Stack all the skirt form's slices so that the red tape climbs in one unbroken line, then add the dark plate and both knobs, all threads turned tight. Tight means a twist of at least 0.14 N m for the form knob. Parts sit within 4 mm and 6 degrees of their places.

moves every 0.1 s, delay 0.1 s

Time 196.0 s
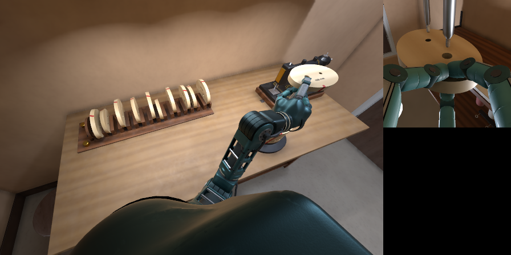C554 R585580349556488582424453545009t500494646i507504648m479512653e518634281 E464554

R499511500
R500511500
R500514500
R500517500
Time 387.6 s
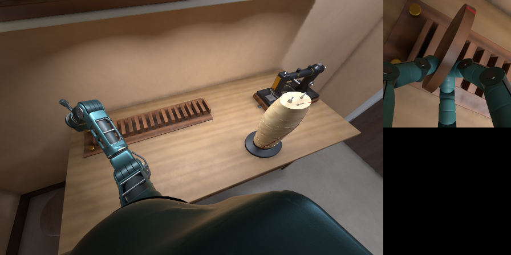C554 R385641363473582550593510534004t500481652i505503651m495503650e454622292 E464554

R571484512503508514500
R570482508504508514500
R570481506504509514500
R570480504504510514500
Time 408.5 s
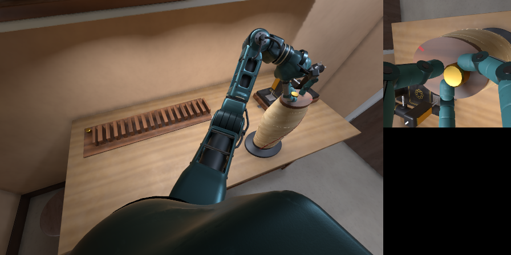C554 R592592357556582485421558521021t500487647i520511652m482510651e523589318 E464554

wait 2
Rt500499501i486492493m512493494
R500501499t500493503i494496497m505497498
Rt500486505i502501500m496502501
R499500500t500486504i505503500m493504501
R499500500i506503500m492504501
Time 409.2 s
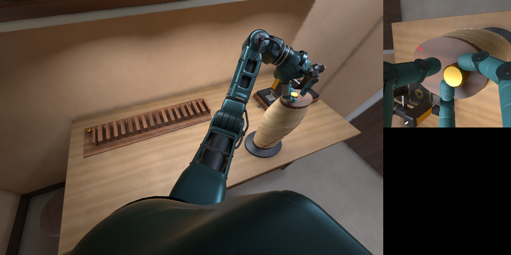C554 R592592357556581485421558521027t500480650i521512652m481511651e523590318 E464554

R498497500
R492491501i502501500m498501500
R483486504501500500500t500499500
R472491512505501498500
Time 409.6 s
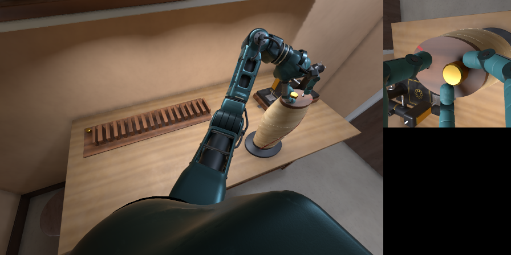C554 R591591357556582485421558521043t500471652i526515652m474515652e523589318 E464554

R463500521511502496500
R451511530518503494500
R443517536523504493500
R440521538526504495500
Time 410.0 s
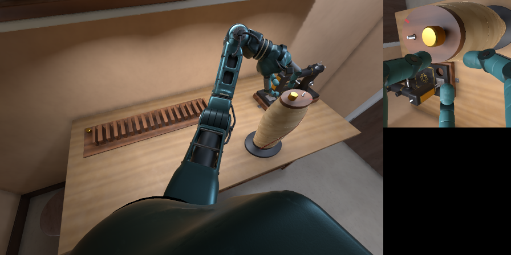C554 R576591366560580496425558532043t500471652i526515652m474515652e513591321 E464554

R441522538528503498500
R444525538530502502500
R446529538531502507500
R449532538530502513500
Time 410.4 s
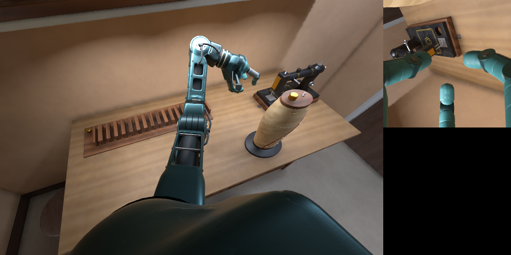C554 R551600383563573525429542556043t500471652i526515652m474515652e497597321 E464554

R452534537528503518500
R454534534526505521500
R455531530524507524500
R455528524521509526500
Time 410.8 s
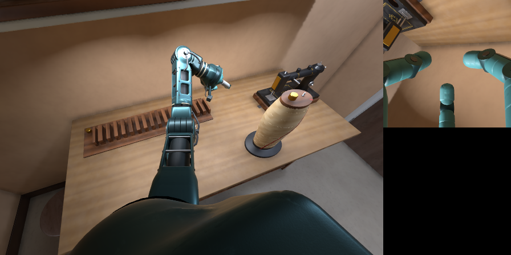C554 R529614399549570552428499569043t500471652i526515652m474515652e489599320 E464554

R454524521519511527500
R452520517517514527500
R449516513515516527500
R445512509513517527500
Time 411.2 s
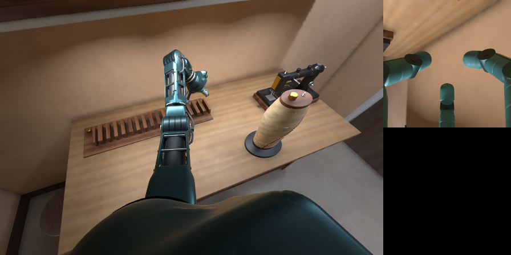C554 R508625409532568566449454573043t500471652i526515652m474515652e485598321 E464554

R441507505512519526500
R437503501510521525500
R433500497508522525500
R430496492507523524500
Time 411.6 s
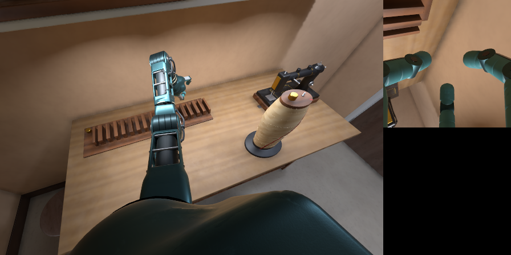C554 R483629411526567569492430571043t500471652i526515652m474515652e478596321 E464554

R429493488505524524500
R429490484503524525500
R430488481502523525500
R433487480500523526500
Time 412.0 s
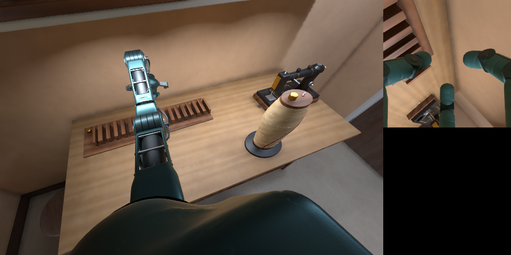C554 R453627406525571566541431560043t500471652i526515652m474515652e466593319 E464554

R436486480498522527500
R439486480495520527500
R442486481494519528500
R445486483493519528500
